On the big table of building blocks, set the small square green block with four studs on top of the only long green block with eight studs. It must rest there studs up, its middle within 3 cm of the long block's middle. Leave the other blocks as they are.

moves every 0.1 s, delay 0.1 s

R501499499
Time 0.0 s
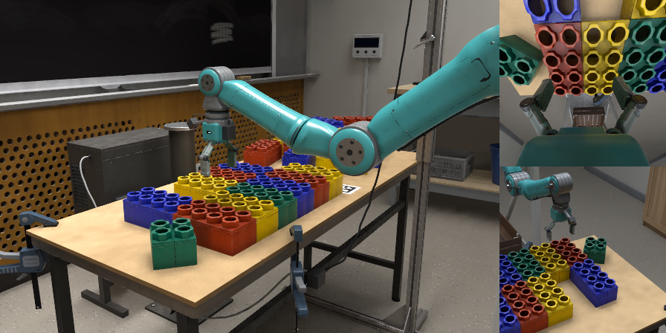C515 R477582539500600500560500580096

R497499494501502501500
R491500484502505503500
R486502475502508503500
R482503470501512501500
R481503469501515500500
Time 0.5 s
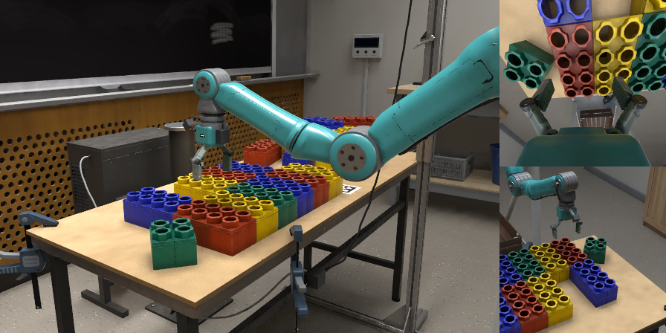C515 R472583532497600502567500574096

R482503470502515500500
R484504472502515501500
R484505473502515502500
R484506474503515502500
R484507473503515502500
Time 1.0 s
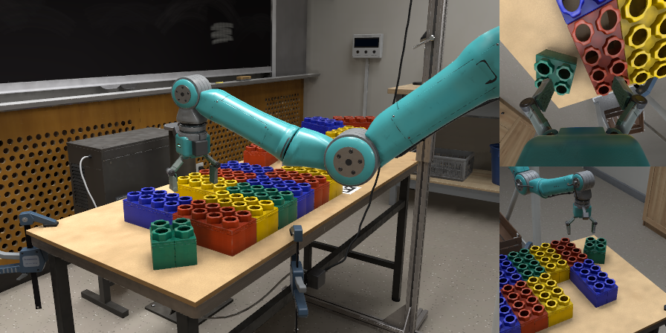C515 R462586516498600507586498551096

R484510472502514503500
R484514471502514503500
R485517474502512502500
R489516480502509501500
R494511489501505501500
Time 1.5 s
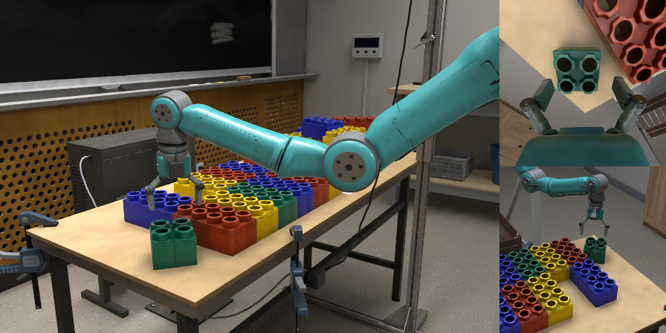C515 R452594502497599512596499527096

hold
hold
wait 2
R501498500
R502497500
hold
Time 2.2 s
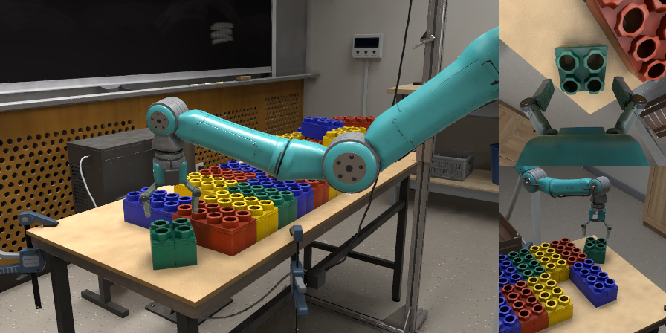C515 R451597500497599513597500525096

hold
R501499500
R500504500
R499511500
R499516500
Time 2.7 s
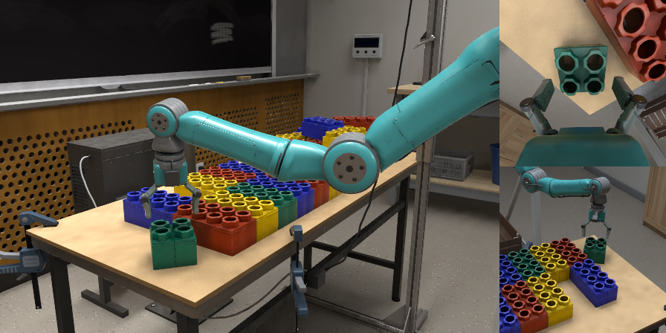C515 R451598500497599513597500525096

R500518500
R501515500500500500500
R501511499
R501505499
hold
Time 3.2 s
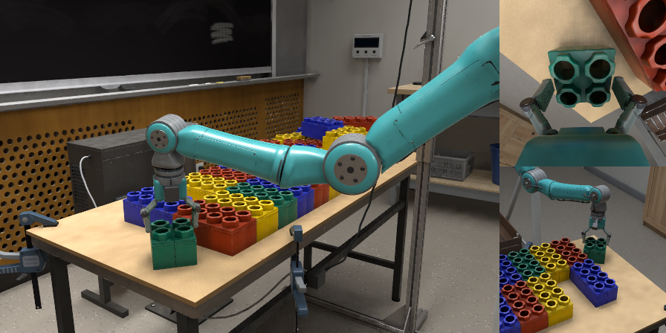C515 R451607500497599513597500525096

hold
R501499500500500500460
R501499500500500500460
R501498500500500500460
hold
R501498500500500500460
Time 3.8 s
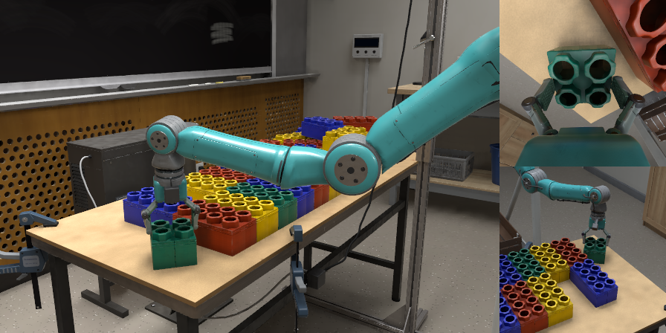C515 R451607500497599513597500525088

R501499500500500500490
R501499500500500500490
R501499500500500500490
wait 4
R501490500
R501480500
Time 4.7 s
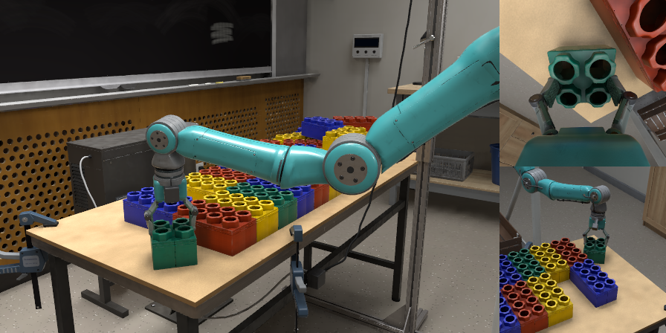C515 R451606500497599512597499525082

R501467500
R501458500
R502451502500499500500
R507451507500498500500
R517463521500494500500
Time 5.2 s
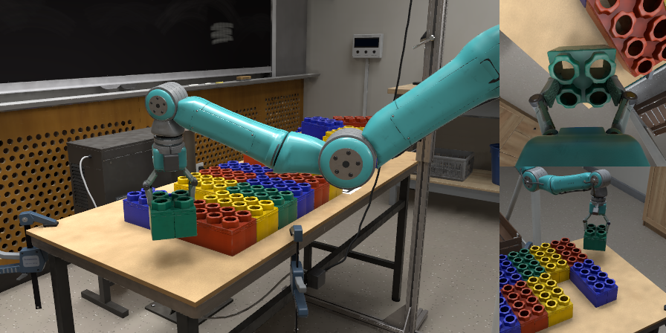C515 R451586501496599513597500526082

R527479534500491500500
R533491541500489500500
R533496543501487501500
R533498543502486501500
R534498542502485501500
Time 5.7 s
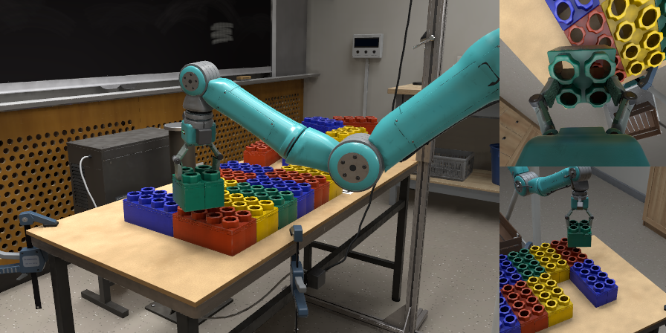C515 R467578520492599512589501545082

R534498542502485501500
R534498543502485501500
R533498543501486500500
R533499542501487499500
R533499542501487499500
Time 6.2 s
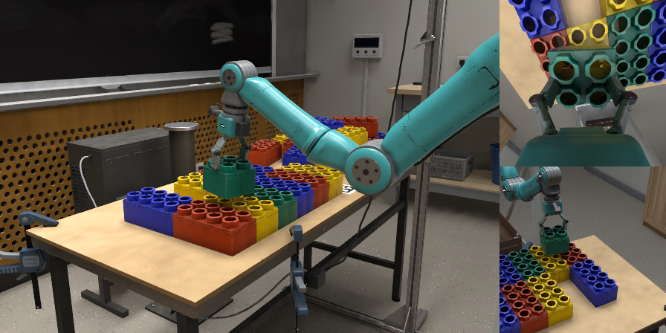C515 R485578544488599512573501568082

R533500542501489498500
R531503538499492497500
R527507532498494497500
R520509524
R513509516
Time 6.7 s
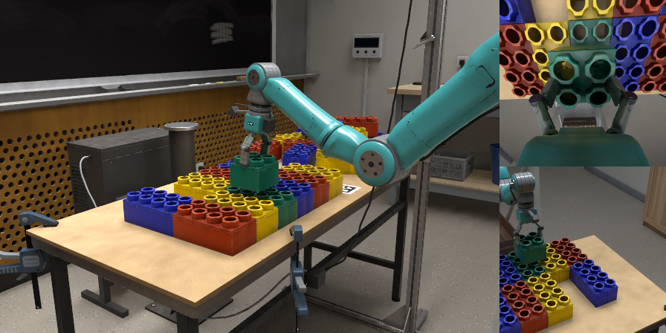C515 R502581564490599508560500580082

R507505507
R503500501500500500500
hold
R500498499
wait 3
R500499498
